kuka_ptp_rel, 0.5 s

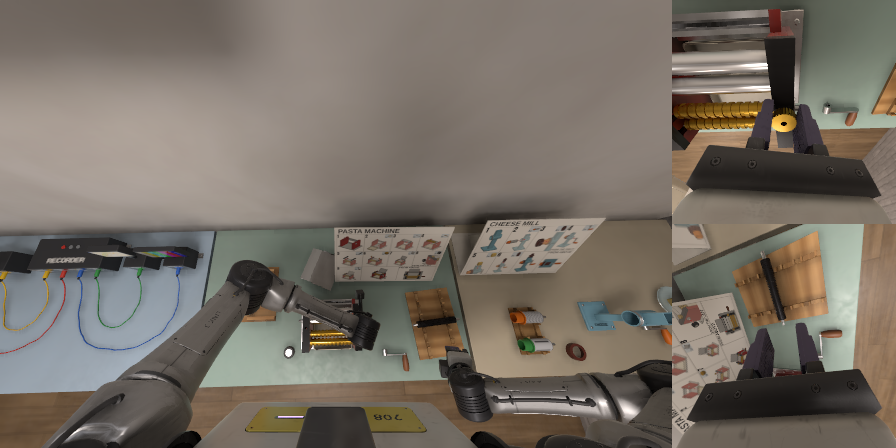R joints 18 68 -111 130 -15 -80 14, 89 -351 1105, 27 -28 -92, -96 -2 -28, 30. L joints 40 1 -117 95 35 -76 -78, 167 -75 1036, 1 0 -100, -19 -98 0, 27. Torso joints 752. Base. Head 0 69. Camera 216 0 1876, 36 0 -93, 0 -100 0

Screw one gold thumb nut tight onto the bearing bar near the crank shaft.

L: PTP_REL {A1 6.14, A2 -3.67, A3 -7.62, A4 0.19, A5 4.23, A6 5.23, A7 -23.85}
L: GRIP(17.8)
